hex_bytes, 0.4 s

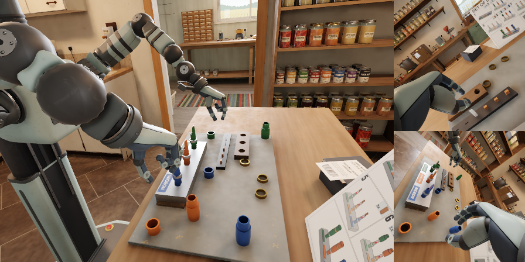R -86 241 322, -1 100 2, 74 0 67, 31, tips 12 18 104, 20 61 105, 5 62 105, -9 34 55. L 54 310 708, 8 96 -27, -98 13 18, 6, tips 13 -26 105, 13 -53 105, 6 -37 62, -8 -34 55. Base. Camera 460, -3 45 89, 100 8 0

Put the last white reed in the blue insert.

8008078018008008009CA800800800800800800800800800800800800669790A4B6ED7FC739EC3800800800800800800800800800800800800800800800
